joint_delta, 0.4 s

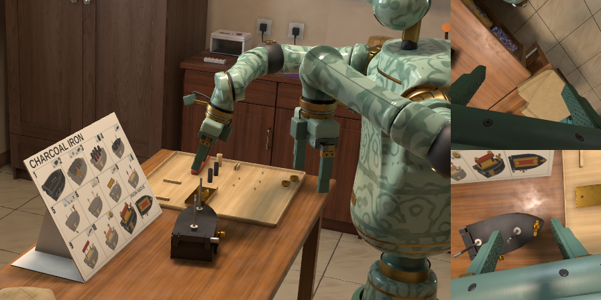R joints 95 20 -93 94 101 -100 -64, 539 -56 975, 30 -1 -95, -16 -99 -4, 70. L joints -18 96 50 131 -117 131 -163, 315 363 1117, 0 -1 -100, -30 96 -1, 110. Torso joints 325. Base. Camera 499 1714 1635, -1 -94 -33, -100 -1 6

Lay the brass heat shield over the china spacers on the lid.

R531562437480595492764500 L502501501500500503499500 T499 B500500500
